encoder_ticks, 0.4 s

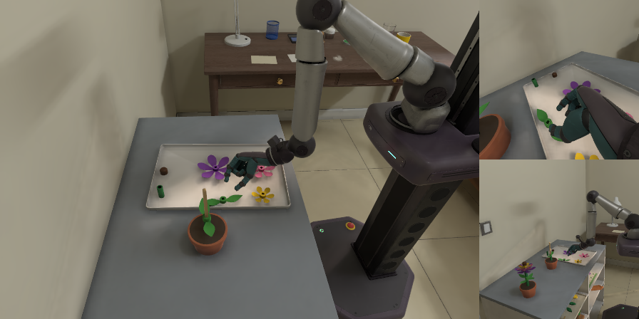R joints 18 62 13 120 8 -60 48, 557 -35 853, 62 40 -68, 54 -84 0, 18, tips 15 24 125, 15 70 126, 6 43 74, -10 40 66, -22 39 60. Torso joints 746. Base. Camera 672 592 1533, -15 -72 -68, -98 19 2
2254,2751,2192,3418,2139,1370,2595,18,15,24,125,15,70,126,6,43,74,-10,40,66,-22,39,60,746,0,0,2048

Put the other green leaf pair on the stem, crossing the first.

2246,2766,2191,3402,2148,1371,2591,18,15,23,125,15,70,126,6,43,74,-10,40,66,-21,39,60,746,0,0,2048
